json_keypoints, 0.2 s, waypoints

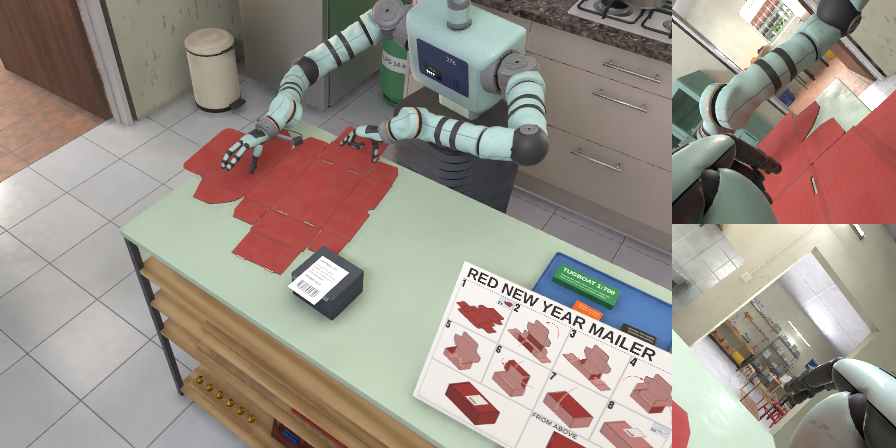R 771 -131 80, 64 5 -77, 76 10 64, 81, tips 14 -13 102, 18 89 104, 3 90 105. L 483 11 64, 15 -26 -95, -42 86 -30, 60, tips 13 10 103, 13 -88 104, 5 -37 63. Base. Camera 1414 921 1102, -48 -51 -71, -73 68 1
{"right": {"points": [694.7, -137.0, 171.6, 733.3, -135.8, 47.4, 809.7, -125.3, 111.9], "thumb": [14.0, -13.1, 102.3], "index": [17.8, 89.1, 104.2], "middle": [3.4, 89.7, 105.2]}, "left": {"points": [464.2, 42.2, 178.5, 466.1, 45.1, 52.1, 499.4, -23.3, 76.2], "thumb": [12.8, 10.3, 103.1], "index": [12.9, -87.6, 104.3], "middle": [4.9, -36.8, 62.6]}, "base": [0.0, 0.0, 0.000]}

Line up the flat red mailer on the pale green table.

{"right": {"points": [654.4, -152.4, 177.1, 677.3, -152.1, 49.0, 759.4, -131.9, 103.1], "thumb": [12.8, -10.7, 102.9], "index": [17.8, 89.0, 104.3], "middle": [3.4, 89.6, 105.3]}, "left": {"points": [507.1, 63.7, 183.4, 514.9, 62.6, 57.1, 553.6, -1.6, 85.5], "thumb": [13.0, 9.8, 103.4], "index": [13.6, -89.1, 104.2], "middle": [4.7, -36.4, 62.0]}, "base": [0.1, 0.1, 0.000]}
